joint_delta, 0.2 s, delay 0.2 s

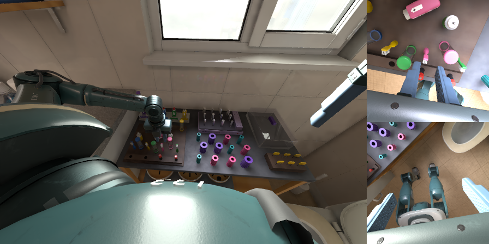R joints 133 39 -95 113 -51 98 -105, 328 -129 468, 0 0 -100, 0 -100 0, 110. L joints 73 75 -99 123 71 -72 79, 336 318 112, 1 1 -100, 47 -88 0, 26. Torso joints 444. Base. Head 32 47. Camera 97 42 604, 58 36 -73, 53 -85 0

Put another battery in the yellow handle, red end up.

R500500500500499499500500 L472527484601442497582500 B500500500
